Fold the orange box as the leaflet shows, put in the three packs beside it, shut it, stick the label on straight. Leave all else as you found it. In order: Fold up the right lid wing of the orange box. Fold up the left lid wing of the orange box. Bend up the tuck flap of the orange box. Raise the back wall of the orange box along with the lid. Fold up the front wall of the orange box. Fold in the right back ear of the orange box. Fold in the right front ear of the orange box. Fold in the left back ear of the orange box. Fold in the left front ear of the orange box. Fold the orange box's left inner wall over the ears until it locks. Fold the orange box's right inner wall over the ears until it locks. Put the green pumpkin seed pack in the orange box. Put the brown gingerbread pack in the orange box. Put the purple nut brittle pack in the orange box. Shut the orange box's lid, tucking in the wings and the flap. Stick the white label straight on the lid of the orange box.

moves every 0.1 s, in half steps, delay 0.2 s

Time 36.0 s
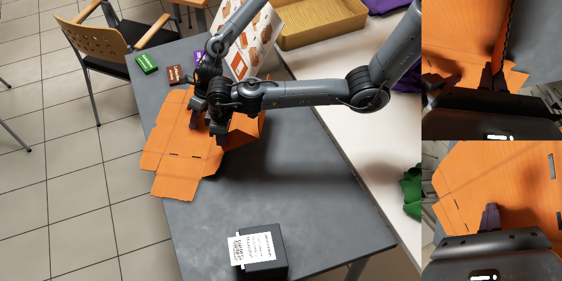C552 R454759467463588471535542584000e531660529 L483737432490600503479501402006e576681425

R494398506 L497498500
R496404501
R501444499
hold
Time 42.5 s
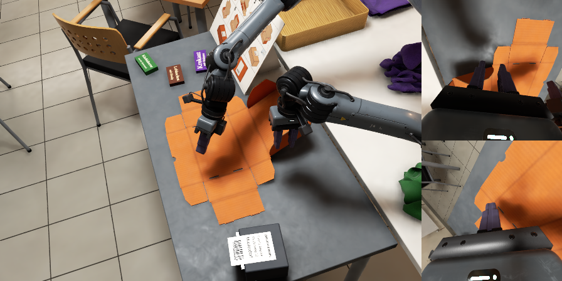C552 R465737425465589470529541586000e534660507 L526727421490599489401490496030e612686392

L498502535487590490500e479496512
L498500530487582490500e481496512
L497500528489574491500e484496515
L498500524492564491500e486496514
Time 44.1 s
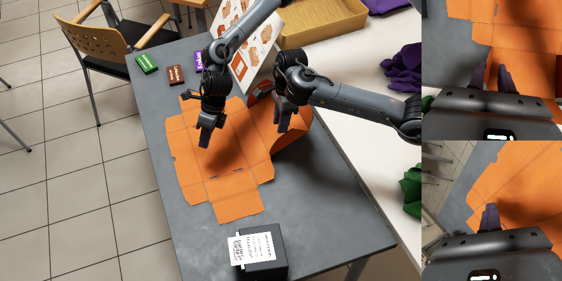C552 R467738432472592472522534591000e533658510 L525728437488598484479514597030e602684401

R508518528507488493500
R503506511503496497500
hold
hold
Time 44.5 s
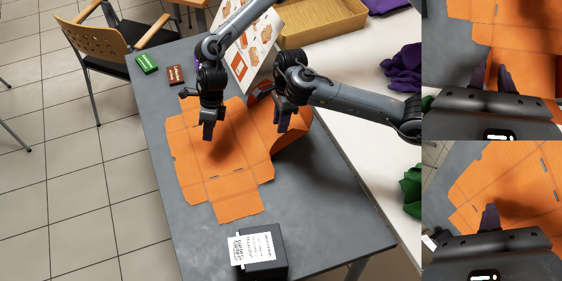C552 R469742441482596477512526596000e531656511 L525728437488598483479514597030e602684401

R503540497 L500536494500500500510
R503576497 L499572490500502500509
R506578494 L499576484
R503562497 L497564489
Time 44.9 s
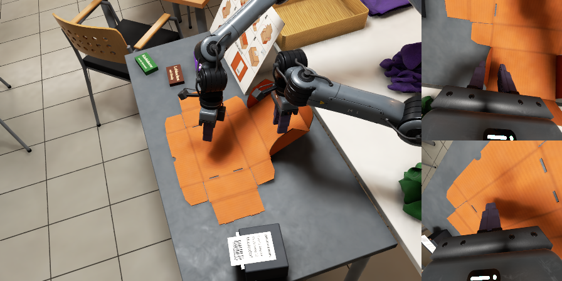C552 R469745441482596477512525596000e531656509 L525731437488598484478513597030e601684399

R501542504 L496550493501500499495
R504526504 L496538493501500499476
R503516503 L497520497
R504520504
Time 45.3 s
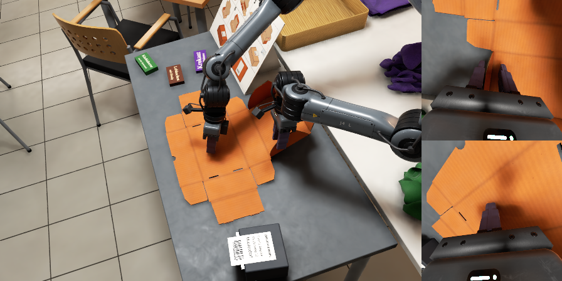C552 R470760441483596477512525596000e533658500 L525745434488598483479514597030e595683389

R506520506
L503500500500500500485
hold
R506520506501502501500
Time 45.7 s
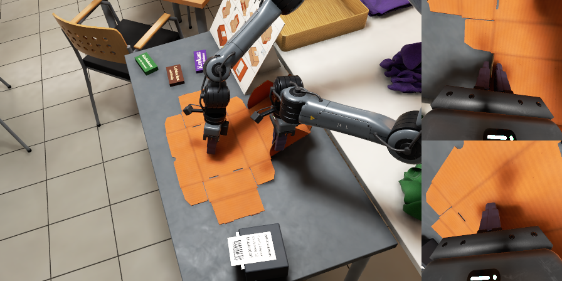C552 R470760441483596476512526596000e533657500 L524748434488598484479514597015e594682387

L504500496500500500500
hold
hold
hold
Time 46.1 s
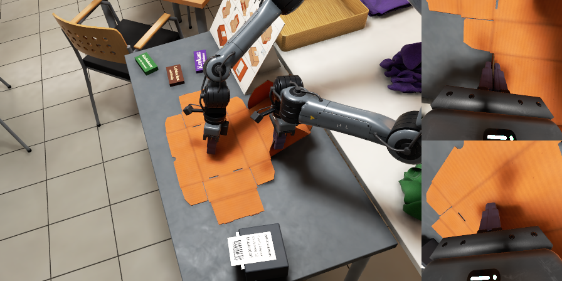C552 R470760441483596476512526596000e533658500 L524748434488598484479513597006e594682387

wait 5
L506504500486504505500
L507506502476508512500
L507506502471510514500
L507506502471508514500
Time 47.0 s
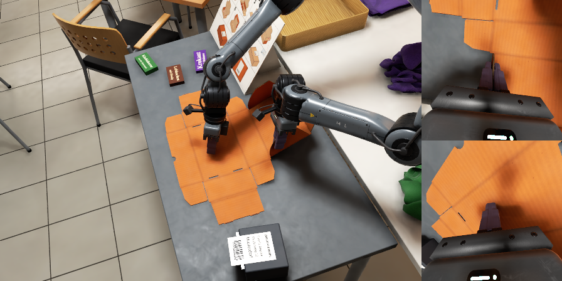C552 R470760441483596476512526596000e533658500 L524748435484596478480519596006e592681386

L507506502470508515500
L507506502470508515500
L507504502471508514500
L507504502473508515500
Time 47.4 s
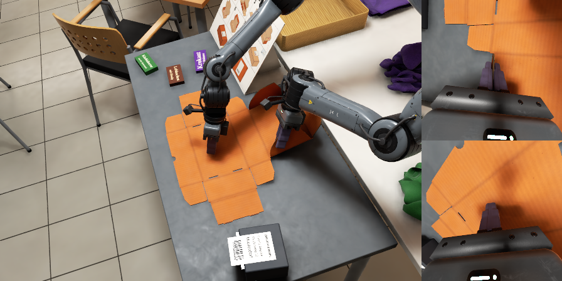C552 R470760441483596476512526596000e533658500 L525750436471587460483537591006e583677385

L507504499478506521500
L507506499485504525500
L507506499490502527500
L504502499490502527500
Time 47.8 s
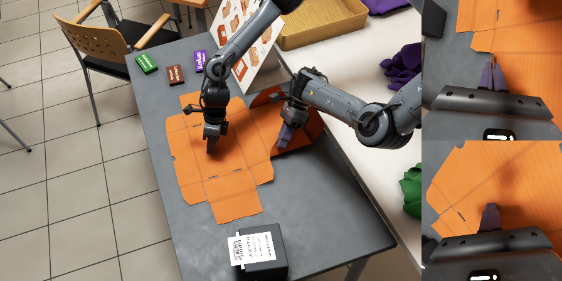C552 R470760440483595476512526596000e533658500 L526751436458574447479549585006e576674390

L501496499491502528500
L497490497491500528500
L487480493490500527500
L480472491491502525500
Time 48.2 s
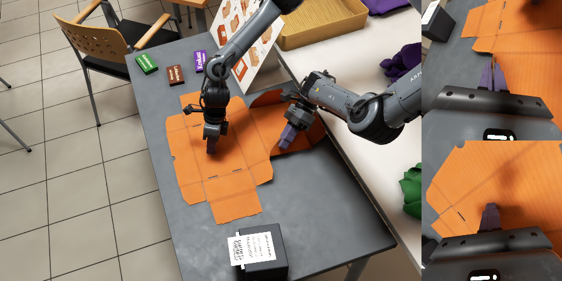C552 R470760440482595476512526596000e533658500 L526752436444560443469549582006e572672393

L482478493494500520500
hold
hold
hold
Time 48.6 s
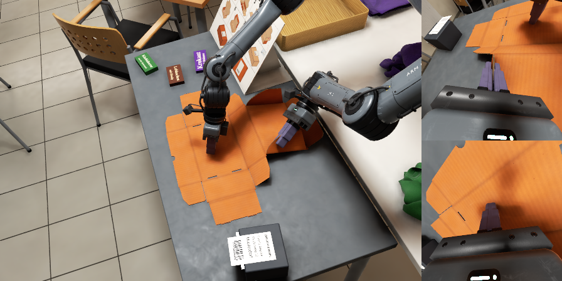C552 R470760440482595476512526596000e533658500 L524748435436550441464548580006e570670396

L483482491511500495500
L469468485523502486500
L461466482527502485500
L462474484529498486500
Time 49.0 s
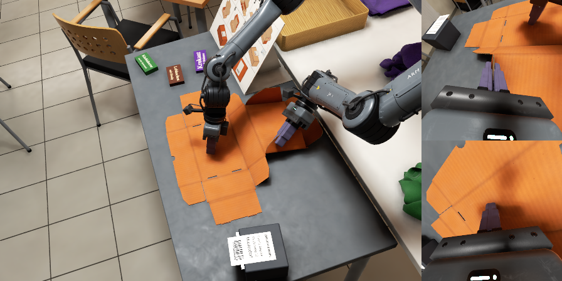C552 R470760440482595476512527596000e533658500 L523746435437553443466547582006e569669392

L465480484529496486500
L465484484529496486500
L464488482531496486500
L461492482531494486500
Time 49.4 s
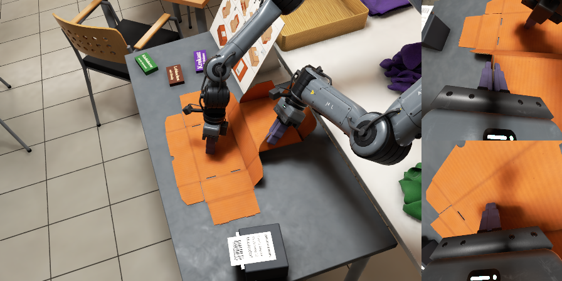C552 R469760440481595476512527596000e533658500 L517739432446574459474531591007e570668377

L461500482531492486500
L464506482533492485500
L468508484533492485500e538522496
L469508485531490484500e535524513
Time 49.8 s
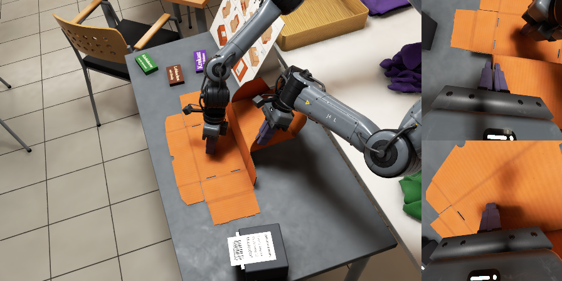C552 R469760440481595476512526596000e533658500 L509735429455586476474513596007e576670369

L466516485531490481500
L462524484530488479500
L462532484524488476500
L466538485520490475500
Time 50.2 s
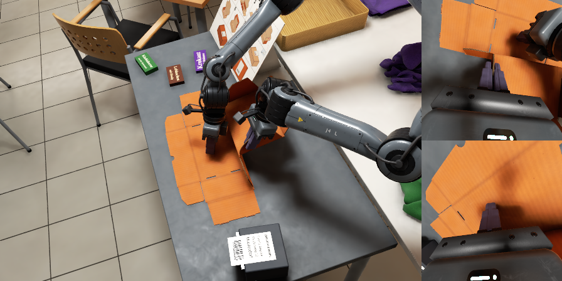C552 R469760440482595476512526596000e533658500 L501735426466594496471494595007e583675371

L473542490515492478500
L482548493507494482500
L489552494502496487500
L493556496500496492500
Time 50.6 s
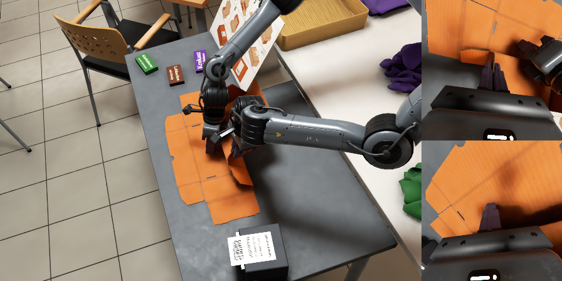C552 R469760440482595476512526596000e533658500 L491740422481598508466486593007e576672379

L499548496
R504502501500500500510 L508494503500500500500
R504502501500500500505
hold
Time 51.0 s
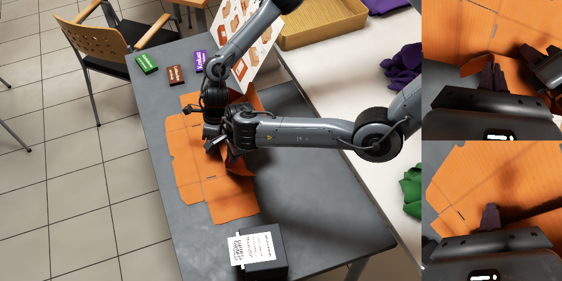C552 R469760440482595476512526596000e533658500 L489744422484598509466486593007e570669381

hold
hold
L520494506499494504500
L538482511496492510500
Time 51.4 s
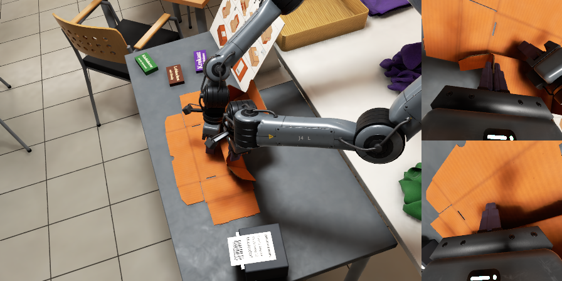C552 R469760440482595476512526596000e533658500 L490742422484598509467486593006e571670380

L551480512496492510500
R506506503 L551484512496494507500
L552488514494496508500
R506498503 L555492514496496510500
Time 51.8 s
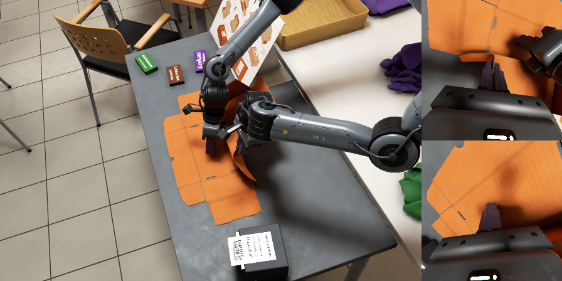C552 R469760440482595476512527596000e533657500 L496738424477597506465486593006e579674377

R504462501 L562498515496496513500
R500420503 L565502518495498515500
R496398501 L544504516497502511500
R497404500
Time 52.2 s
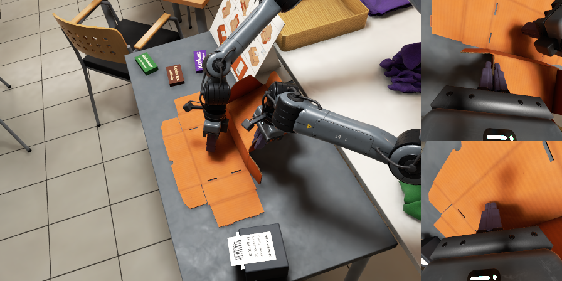C552 R470757440482595476512526596000e533658504 L508736427469595502464486592006e589678372

R497440500
hold
R503500500
hold
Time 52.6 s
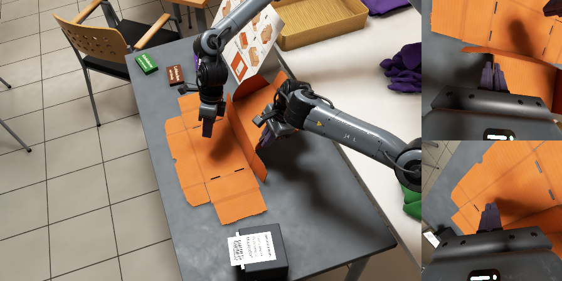C552 R469738441481595476512526596000e530656514 L513736429464593501466486593006e591677366

hold
hold
L511500506500484500500
L522500509500472500524
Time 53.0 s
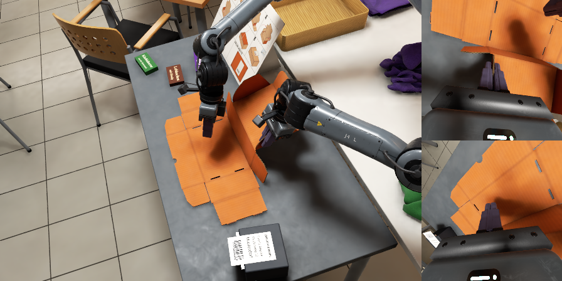C552 R470738441482595476512526596000e530656513 L513736429464593501466486593006e591677366

R501502501 L520500509500482500500
L506500503500494500500
hold
hold
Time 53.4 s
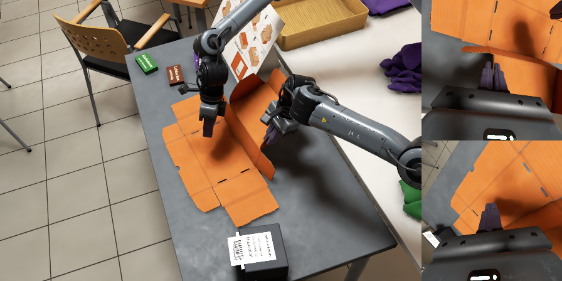C552 R470738441482595476512526596000e530656513 L517736431464593496454486588006e593678368

hold
hold
hold
L500494500
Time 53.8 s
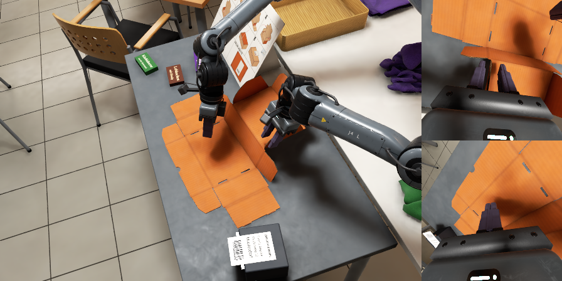C552 R470738441482595476512526596000e530656513 L517736431464593496454486587030e593678368

L507462502
L515426505
L518410505
L517416500e564526592
